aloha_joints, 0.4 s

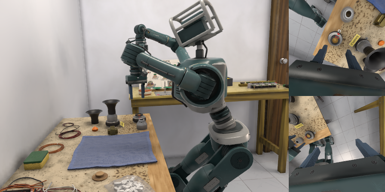R joints 163 60 -132 100 -54 110 -146, 352 -347 319, 0 0 -100, 0 -100 0, 110. L joints 116 -3 -97 88 -64 84 24, 358 -103 151, 0 1 -100, 90 44 1, 57. Torso joints 261. Base. Camera 185 1216 422, 10 -98 -20, -99 -9 -4
[2.019, -0.056, -1.700, 1.535, -1.114, 1.459, 0.423, 0.52, 2.851, 1.041, -2.295, 1.747, -0.944, 1.915, -2.551, 1.00, 0.261, 0.000, 0.000, 0.000]

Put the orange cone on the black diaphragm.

[2.065, 0.022, -1.756, 1.332, -1.023, 1.580, 0.658, 0.52, 2.851, 1.041, -2.295, 1.747, -0.944, 1.915, -2.551, 1.00, 0.261, 0.000, 0.000, 0.000]
